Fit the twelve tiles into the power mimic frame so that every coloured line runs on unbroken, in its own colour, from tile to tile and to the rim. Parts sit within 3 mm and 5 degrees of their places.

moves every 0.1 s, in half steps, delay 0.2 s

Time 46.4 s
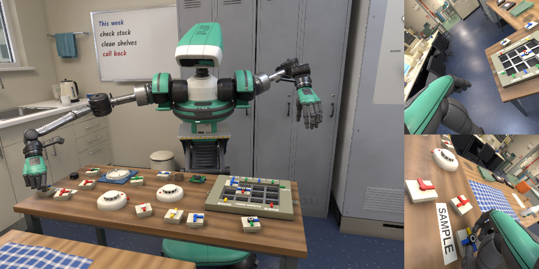C517 R343620476501600497553497415015t517525606i517567608m506543574r490540566l479539559e374550560 L599566504500600501500499600096t515512623i521394624m504394625r487393622l472396602e618517610

Ri501495500
Rt500502500i500495500
Rt500503501i500497500
Rt500501501i500499500
Rt500501500i500498499m500500499
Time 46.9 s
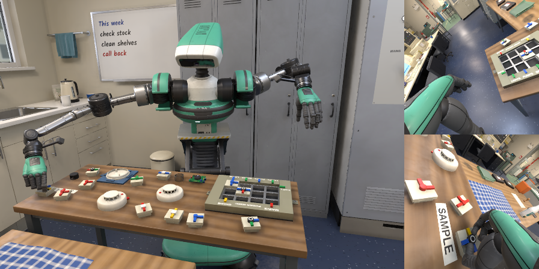C517 R343620476501600497553497415008t517529606i518561608m506543574r490540566l479539559e374550560 L599566503500600501500499600096t515512623i521394624m504394625r487393622l472396602e618517610

Rt501503498i501495497m500500497r500500497l500500498
Rt500504498i501494497l501500497
Rm500500497r500500497
Rm500500497r500500497l501501497
Rm500500497r500500497
Rm500500497r500500497l500500498
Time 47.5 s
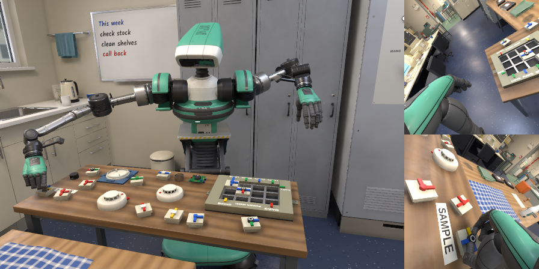C517 R343620476501600497553497415006t517531606i518561608m507544571r490540563l479539557e374550560 L599566503500600501500499600096t515512623i521394624m504394625r487393622l472396602e618517610

Rm500500497r500500497l500500498
R500500500
R500490500m500500497r500501497l500501498
R502474499
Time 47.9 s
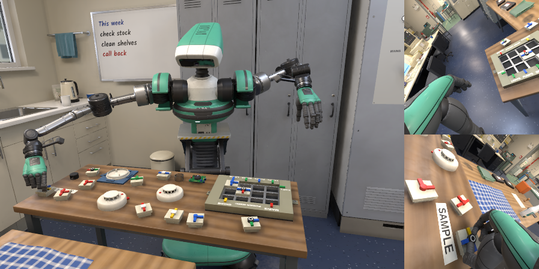C517 R343620476501600497553497416006t517531606i518561608m507544567r490540559l479540554e374550560 L599566504500600501500499600096t515512623i521394624m504394625r487393622l472396602e618517610

R506450500499502498500
R515434500499504498500m500501498r499501499l500501499
R539444499502510499500
R567462496502518499500t500501498i501495498r500501499l500501499
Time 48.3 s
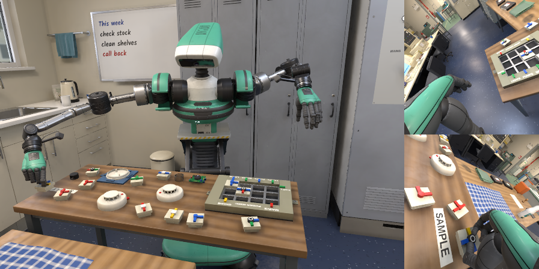C517 R344613476502600497552496415006t517531607i518561608m507544564r490541557l479541552e373548563 L599566503500600501500499600096t515512623i521394624m504394625r487393622l472396602e618517610

R592482493500524500500i501496498r500501500
R607494495500528500500i501495498m500500501
R615500495499528498500t500502498
R617500494499528498500t500503498i501494498m500501500
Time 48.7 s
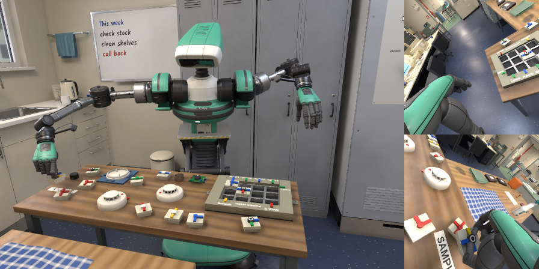C517 R359606475500600497540497408007t518531606i518561608m507545563r490542556l478542551e370542574 L599566503500600501500499600096t515512623i521394624m504394625r487393622l472396602e618517610

R616500492499530498500t500504498r500501499
R616500492501530498500i501494497m500500499
R616500492501530498500
R614500493500530500500
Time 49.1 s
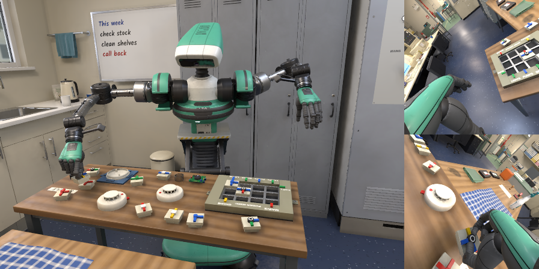C517 R384606474500600497519497402007t518531607i518561608m507545563r490543556l478542551e370539581 L599566503500600501500499600096t515512623i521394624m504394625r487393622l472396602e618517610

R612500494500530500500
R612500494500530500500
R612500492500530500500e514530430
R612500492500530500500
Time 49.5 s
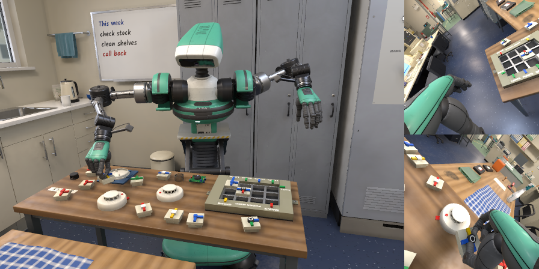C517 R408606472500600497498497400007t518531607i518561608m507545563r490543556l478542551e370542575 L599566503500600501500499600096t515512623i521394624m504394625r487393622l472396602e618517610

R612498492500530500500
R612502494500530500500
R612500494500530500500e560542394
R612500494502530499500e572538395
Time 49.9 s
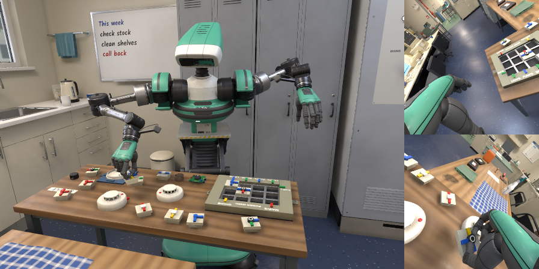C517 R433606471499600497476497403007t518531607i518561608m507545563r490543556l478542551e375549558 L599566503500600501500499600096t515512623i521394624m504394625r487393622l472396602e618517610

R612500492500528500500e586538399
R612498494500528500500e598534406
R613500495501530502500e610526411
R614500493501530502500
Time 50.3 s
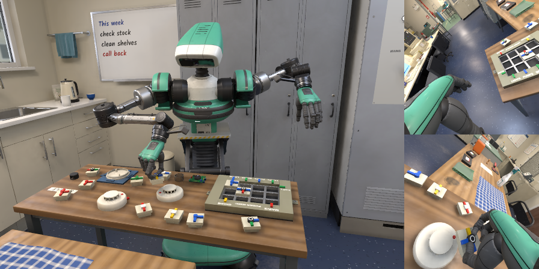C517 R457606469499600497455497411007t518531607i518561608m507545563r490543556l478542551e390558536 L599566503500600501500499600096t515512623i521394624m504394625r487393622l472396602e618517610

R614500493500528500500
R614500493500528500500e627512450
R615500495500528500500e629486456
R615498495500528500500e630464462
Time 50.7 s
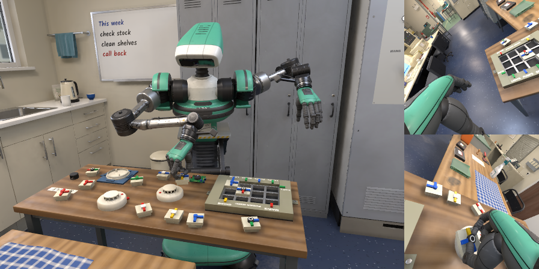C517 R481606468498600497436497423007t518531607i518561608m507545563r490543556l478542551e414564520 L599566503500600501500499600096t515512623i521394624m504394625r487393622l472396602e618517610

R614500493500528500500e634452473
R612500492499528498500e636450489
R602502492499526498500e628456506
R584508495499522498500e613472516
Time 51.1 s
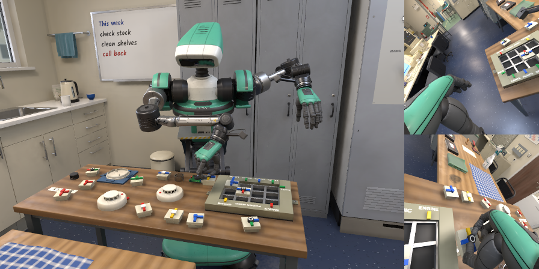C517 R506606466497600498421496438007t518531607i518561608m507545563r490543556l478542551e443558512 L599566503500600501500499600096t515512623i521394624m504394625r487393622l472396602e618517610

R553512498499514498500e576494518
R527512499500506500500
R508508500500502500500
Rt499502497i501496498
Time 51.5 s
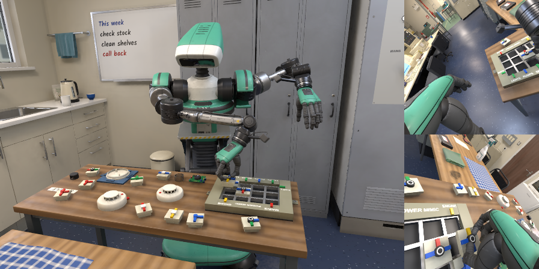C517 R521608466497600499413497450007t518531607i518561608m507545563r490543556l478542551e467552514 L599566503500600501500499600096t515512623i521394624m504394625r487393622l472396602e618517610

Rt499500498i500498499m500500501r500500501l500500501
Rm500500502r500499502l501499502
R500500500m500499503
R499504498r500499502l501499502
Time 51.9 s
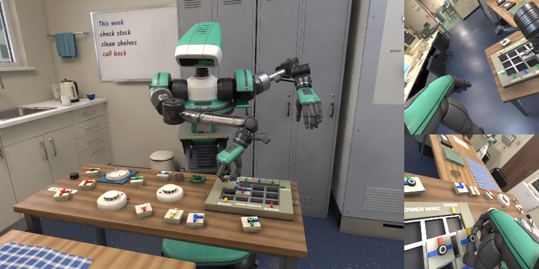C517 R522609466497600499413497450007t517531606i518561608m507545563r490543556l478542551e469553515 L599566503500600501500499600096t515512623i521394624m504394625r487393622l472396602e618517610

R499510496499498502500
R499514496
R499516496
R499516498
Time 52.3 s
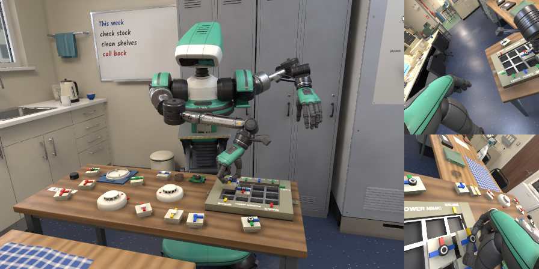C517 R522611465496600498414495450007t517530606i518561608m507544566r490542559l479540553e469553516 L599566503500600501500499600096t515512623i521394624m504394625r487393622l472396602e618517610

R500514500
R501510502
R502506501
R504502501
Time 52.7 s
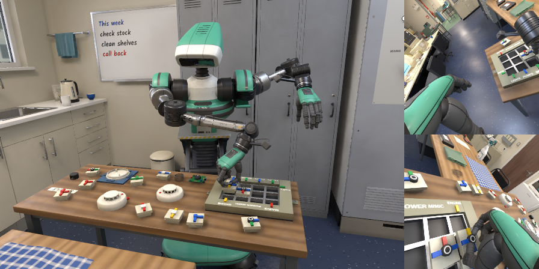C517 R522614465496600498414495450007t517530606i518561608m507544566r490542559l479540553e470555516 L599566503500600501500499600096t515512623i521394624m504394625r487393622l472396602e618517610

R504502501
R499502498
R497500497m500500501
R498500501t500502499i500497499
